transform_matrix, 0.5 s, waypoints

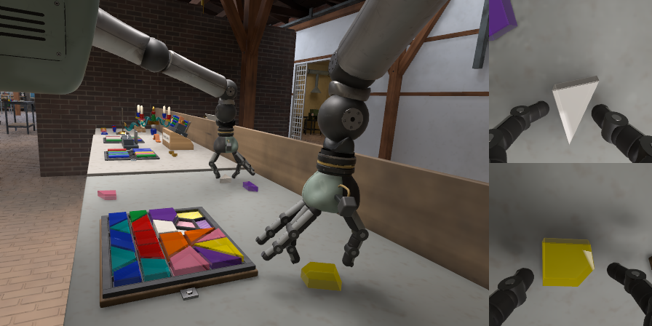R 458 -231 49, -4 2 -100, -87 49 4, 74, tips 0 -47 145, 23 98 133, 0 45 147, -23 103 129. L 646 434 27, 4 -3 -100, -89 45 -4, 42, tips 0 31 145, 23 -99 132, 0 -29 146, -23 -102 129. Base. Camera 69 -568 298, 54 82 -19, 84 -54 5
right matrix: -0.493 -0.869 -0.038 0.458 -0.870 0.493 0.019 -0.231 0.002 0.043 -0.999 0.049; gripper: 0.074; thumb: 0.000 -0.047 0.145; index: 0.023 0.098 0.133; middle: 0.000 0.045 0.147; ring: -0.023 0.103 0.129
left matrix: -0.449 -0.893 0.036 0.646 -0.894 0.448 -0.028 0.434 0.009 -0.045 -0.999 0.027; gripper: 0.042; thumb: 0.000 0.031 0.145; index: 0.023 -0.099 0.132; middle: 0.000 -0.029 0.146; ring: -0.023 -0.102 0.129
base: 0.000 0.000 0.000

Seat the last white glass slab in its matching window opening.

right gripper: 0.075; index: 0.023 0.102 0.130; ring: -0.023 0.104 0.129
left matrix: -0.448 -0.893 0.037 0.646 -0.894 0.447 -0.028 0.435 0.008 -0.046 -0.999 0.019; gripper: 0.022; thumb: 0.000 0.020 0.144; index: 0.023 -0.099 0.131; middle: 0.000 -0.015 0.144; ring: -0.023 -0.099 0.132
